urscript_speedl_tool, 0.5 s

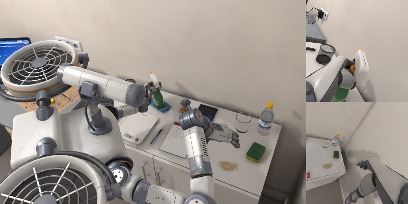R 146 881 651, 0 100 0, 96 0 29, 96, tips 15 -12 123, 21 106 124, 4 106 125, -13 107 122, -28 104 102. L -73 1147 1293, 76 32 56, 59 3 -81, 0, tips 15 -45 121, 26 -53 123, 5 -50 121, -10 -43 56, -22 -42 51. Camera 1303, -7 70 71, 100 10 0

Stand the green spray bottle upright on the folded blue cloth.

speedl(in_tool([0.000, 0.000, 0.000, 0.00, 0.00, 0.00]), a=5) # right
rq_move(0) # right
set_thumb([0.000, 0.000, 0.000]) # right
set_index([0.000, 0.000, 0.000]) # right
set_middle([0.000, 0.000, 0.000]) # right
set_ring([0.000, 0.000, 0.000]) # right
set_little([0.000, 0.000, 0.000]) # right
speedl(in_tool([0.002, 0.003, 0.022, 0.01, -0.13, 0.03]), a=5) # left
rq_move(255) # left
set_thumb([0.002, -0.002, 0.000]) # left
set_index([0.001, 0.000, 0.000]) # left
set_middle([0.000, 0.000, 0.000]) # left
set_ring([0.000, 0.000, 0.000]) # left
set_little([0.000, 0.000, 0.000]) # left
